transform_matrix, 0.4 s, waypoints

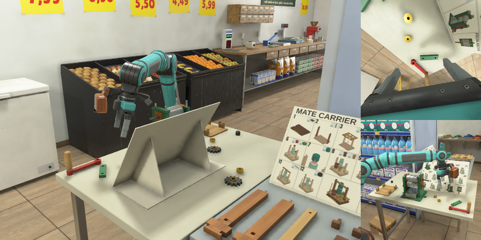R 738 -568 978, -2 -27 -96, 100 -5 0, 110. Base. Camera 1889 -863 1401, -85 42 -31, 44 90 0
matrix: 0.048 0.999 -0.016 0.738 0.961 -0.050 -0.271 -0.568 -0.271 -0.003 -0.962 0.978; gripper: 0.110
base: 0.000 0.000 0.000

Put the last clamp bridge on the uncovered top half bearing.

matrix: 0.245 0.967 -0.071 0.767 0.929 -0.255 -0.269 -0.650 -0.278 0.000 -0.960 0.871
